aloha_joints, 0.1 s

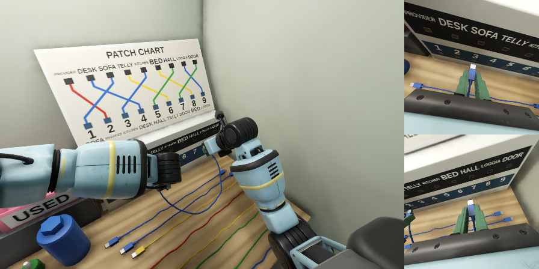R joints 49 11 -6 106 19 -94 -1, 601 -240 197, 66 16 -73, 23 -97 0, 15. L joints 116 -5 -122 80 -116 71 -68, 580 -21 147, 63 20 -75, 28 -96 -2, 15. Torso joints 482. Base. Head -22 34. Camera 142 -33 602, 77 -31 -56, -37 -93 0
[2.024, -0.090, -2.123, 1.389, -2.033, 1.246, -1.184, 0.14, 0.855, 0.197, -0.100, 1.846, 0.337, -1.643, -0.010, 0.14, 0.482, 0.000, 0.000, 0.000, -0.380, 0.592]

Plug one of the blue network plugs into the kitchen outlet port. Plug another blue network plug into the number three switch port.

[1.942, -0.108, -2.164, 1.298, -2.082, 1.186, -1.189, 0.00, 0.868, 0.201, -0.100, 1.820, 0.364, -1.631, -0.039, 0.00, 0.481, 0.000, 0.000, 0.000, -0.380, 0.592]
